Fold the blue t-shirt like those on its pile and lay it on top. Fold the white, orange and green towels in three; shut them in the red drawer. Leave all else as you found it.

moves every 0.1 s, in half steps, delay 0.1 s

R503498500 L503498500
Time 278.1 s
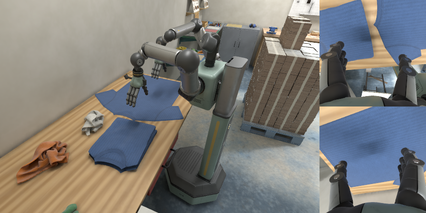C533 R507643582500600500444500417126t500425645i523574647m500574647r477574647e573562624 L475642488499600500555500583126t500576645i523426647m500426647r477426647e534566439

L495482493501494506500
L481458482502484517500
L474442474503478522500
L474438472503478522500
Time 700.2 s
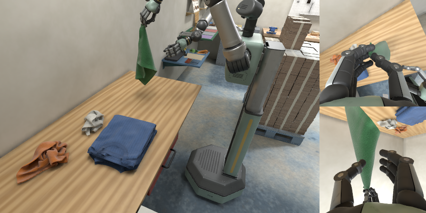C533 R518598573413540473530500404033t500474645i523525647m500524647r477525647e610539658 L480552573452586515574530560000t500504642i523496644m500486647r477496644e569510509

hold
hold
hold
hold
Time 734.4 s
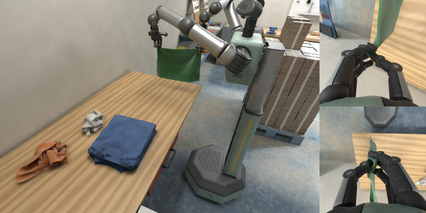C533 R581603599500600500469500405000t500493645i523499644m500510648r477497644e632521655 L500603625515588545473547416000t500503642i523496644m500486647r477496644e546551539

hold
hold
hold
hold
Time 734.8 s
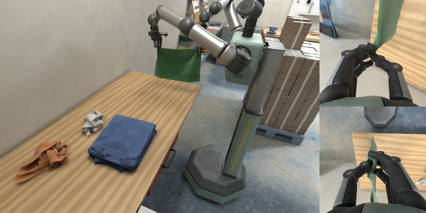C533 R581603599500600500469500405000t500493645i523499644m500510648r477497644e632521655 L500603625515588545473547416000t500503642i523496644m500486647r477496644e546551539

hold
hold
hold
hold
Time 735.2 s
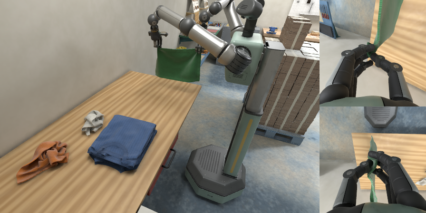C533 R581603599500600500469500405000t500493645i523499644m500510648r477497644e632521655 L500603625515588545473547416000t500503642i523496644m500486647r477496644e546551539

hold
hold
hold
hold
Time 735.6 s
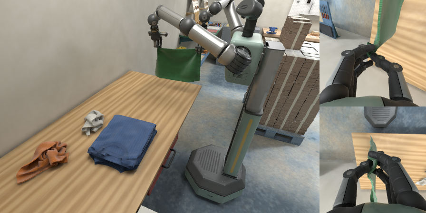C533 R581603599500600500469500405000t500493645i523499644m500510648r477497644e632521655 L500603625515588545473547416000t500503642i523496644m500486647r477496644e546551539

hold
hold
hold
hold
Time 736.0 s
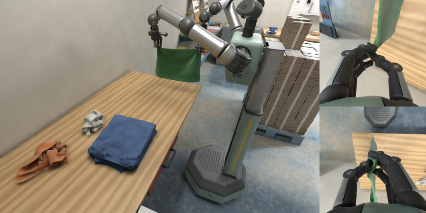C533 R581603599500600500469500405000t500493645i523499644m500510648r477497644e632521655 L500603625515588545473547416000t500503642i523496644m500486647r477496644e546551539

hold
hold
hold
hold
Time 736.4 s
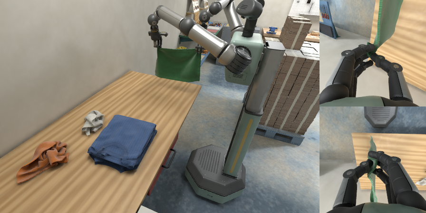C533 R581603599500600500469500405000t500493645i523499644m500510648r477497644e632521655 L500603625515588545473547416000t500503642i523496644m500486647r477496644e546551539

hold
hold
hold
hold
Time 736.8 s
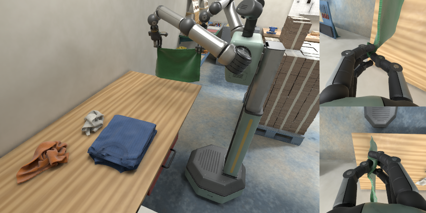C533 R581603599500600500469500405000t500493645i523499644m500510648r477497644e632521655 L500603625515588545473547416000t500503642i523496644m500486647r477496644e546551539

hold
hold
hold
hold
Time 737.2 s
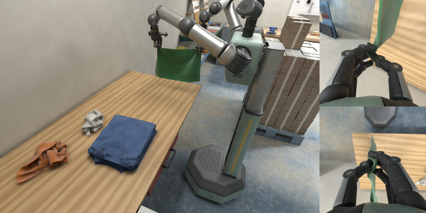C533 R581603599500600500469500405000t500493645i523499644m500510648r477497644e632521655 L500603625515588545473547416000t500503642i523496644m500486647r477496644e546551539

hold
hold
hold
hold
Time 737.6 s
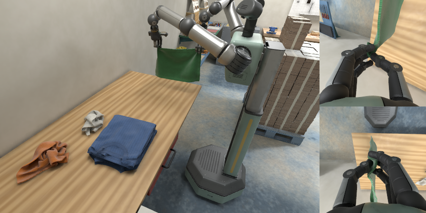C533 R581603599500600500469500405000t500493645i523499644m500510648r477497644e632521655 L500603625515588545473547416000t500503642i523496644m500486647r477496644e546551539

hold
hold
hold
hold
hold
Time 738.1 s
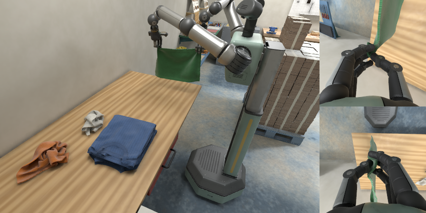C533 R581603599500600500469500405000t500493645i523499644m500510648r477497644e632521655 L500603625515588545473547416000t500503642i523496644m500486647r477496644e546551539

hold
hold
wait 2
B502492500
B506478499
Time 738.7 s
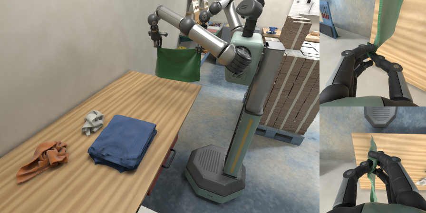C533 R581603599500600500469500405000t500493645i523499644m500510648r477497644e632521655 L500603625515588545473547416000t500503642i523496644m500486647r477496644e546551539

B510464499
B513456499
B513455499
L504498501 B511460499
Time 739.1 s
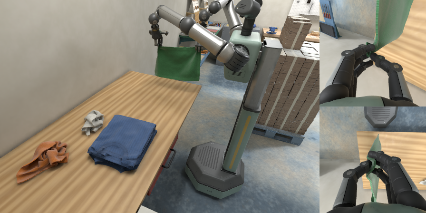C533 R582603613500600500469500405000t500493645i523499644m500510648r477497644e634521669 L502603638515588545473548416000t500503642i523496644m500486647r477496644e548551554

B507473499
B503489500
hold
hold
